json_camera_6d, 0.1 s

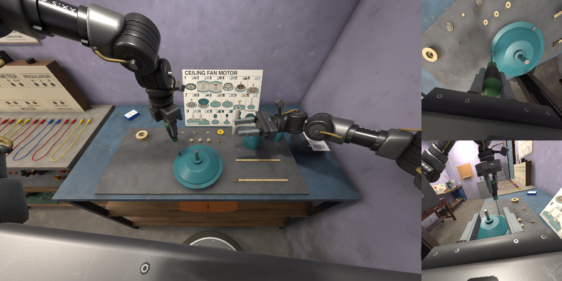R 107 -48 524, -99 11 -1, -9 -76 64, 50. L -145 -37 521, 0 65 76, 70 54 -46, 29. Base. Head 6 50. Camera 587, 0 -64 -77
{"right": {"position": [0.107, -0.048, 0.524], "rotation": [-0.060, -0.640, -0.766, -0.087, -0.762, 0.642], "gripper": 0.050}, "left": {"position": [-0.145, -0.037, 0.521], "rotation": [0.712, -0.536, 0.454, 0.702, 0.543, -0.461], "gripper": 0.029}, "base": [0.000, 0.000, 0.000], "head": [0.099, 0.872]}

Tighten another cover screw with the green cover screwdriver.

{"right": {"position": [0.107, -0.049, 0.524], "rotation": [-0.059, -0.638, -0.767, -0.088, -0.762, 0.641], "gripper": 0.050}, "left": {"position": [-0.146, -0.038, 0.523], "rotation": [0.977, -0.162, 0.136, 0.211, 0.748, -0.629], "gripper": 0.000}, "base": [0.000, 0.000, 0.000], "head": [0.098, 0.872]}
